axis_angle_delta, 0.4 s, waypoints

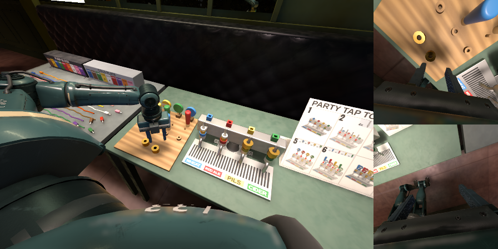R 309 -368 384, 0 0 -100, 0 -100 0, 110. L 376 356 105, 0 0 -100, 70 -72 0, 47. Base. Head 32 45. Camera 98 43 585, 60 37 -71, 52 -85 0

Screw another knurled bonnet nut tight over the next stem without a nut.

right position: 0.0 0.0 0.0
left position: -0.9 1.9 -4.1; rotation: -0.02 -0.01 1.00 3.6
head: -0.1 0.0
